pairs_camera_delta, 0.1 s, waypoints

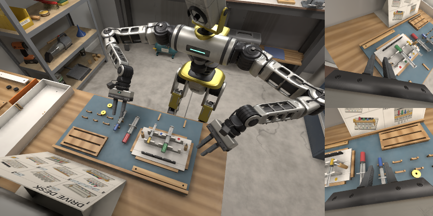R -219 28 832, -21 97 12, -96 -23 19, 30. L 154 162 654, -67 65 37, -40 -73 56, 22. Base. Camera 771, -1 -62 -79

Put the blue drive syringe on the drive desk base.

R: position x=-1 y=+0 z=-1 rotation rx=+0.1 ry=-0.3 rz=-0.3 | L: position x=+48 y=+13 z=-26 rotation rx=-0.6 ry=+6.4 rz=+9.4 | base forward=+0 left=+0 turn_left=+0.0
